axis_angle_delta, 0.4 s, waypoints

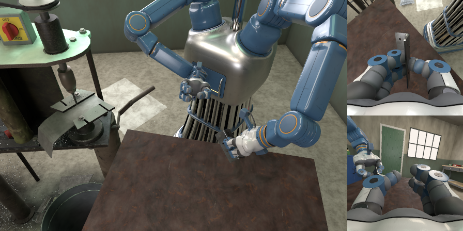R 443 117 200, 78 52 36, 54 -84 6, 14, tips 0 -19 115, 15 18 117, -15 18 117. L 510 315 156, 1 -65 -76, -99 12 -11, 0, tips 0 15 106, 15 -4 110, -15 -3 110. Camera 1000 496 771, -54 -46 -71, -64 77 0

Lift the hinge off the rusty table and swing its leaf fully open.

right position: 0.1 1.2 -0.3; thumb: 0.0 -0.1 0.0; index: 0.0 0.0 0.0; middle: 0.0 0.0 0.0
left position: -0.2 -2.1 2.3; rotation: -0.44 0.50 0.75 38.9; thumb: 0.0 -0.7 -0.5; index: 0.0 0.9 -0.7; middle: 0.0 0.8 -0.7
